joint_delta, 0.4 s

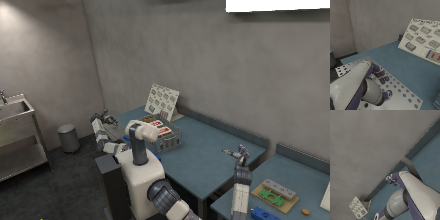R joints 36 41 -8 120 -98 51 -93, 534 -133 264, 3 100 6, 99 -3 -13, 96, tips 15 -12 123, 21 106 124, 4 106 125, -13 107 122, -28 104 102. L joints -44 66 104 42 77 -73 1, 172 913 98, 66 -17 -73, -32 -95 -7, 22, tips 15 -28 125, 23 -66 125, 6 -65 125, -10 -40 66, -22 -39 59. Torso joints 597. Base. Camera -250 -949 1013, 40 82 -41, 88 -47 -9

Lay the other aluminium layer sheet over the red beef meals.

L512513467474415650631499t500500499m500500500r500500499l500500500 B500500500
